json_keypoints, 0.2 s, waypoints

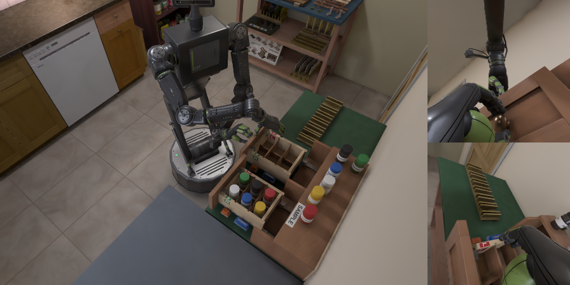R 533 99 161, 0 -1 -100, 39 92 -1, 96, tips 16 -11 122, 21 106 124, 4 106 125, -13 107 122, -28 104 102. L 478 38 87, 91 42 0, 4 -8 -100, 26, tips 15 -25 124, 24 -66 125, 7 -67 125, -10 -40 66, -21 -39 59. Base. Camera 1153 -557 1213, -53 30 -79, 50 86 -1
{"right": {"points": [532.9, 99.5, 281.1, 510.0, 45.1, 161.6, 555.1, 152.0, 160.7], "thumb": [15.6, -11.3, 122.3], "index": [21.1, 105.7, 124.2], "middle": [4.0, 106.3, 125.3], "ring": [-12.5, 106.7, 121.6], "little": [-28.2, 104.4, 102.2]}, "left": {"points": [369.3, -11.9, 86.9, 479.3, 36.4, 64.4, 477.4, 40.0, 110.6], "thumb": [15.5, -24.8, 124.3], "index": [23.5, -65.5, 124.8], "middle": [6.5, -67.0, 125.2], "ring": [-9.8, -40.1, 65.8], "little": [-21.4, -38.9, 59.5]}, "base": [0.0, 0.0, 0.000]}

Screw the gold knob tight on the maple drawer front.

{"right": {"points": [532.7, 98.7, 277.6, 511.9, 49.3, 157.6, 553.6, 148.4, 157.7], "thumb": [13.5, -7.3, 123.3], "index": [21.1, 105.6, 124.3], "ring": [-12.6, 106.7, 121.6]}, "left": {"points": [370.3, -10.0, 86.7, 477.8, 43.9, 74.3, 481.2, 35.9, 100.5], "thumb": [16.5, -46.8, 117.3], "index": [22.5, -55.5, 121.8], "middle": [5.5, -58.0, 121.2], "ring": [-9.8, -40.1, 62.9], "little": [-20.5, -38.9, 56.6]}}
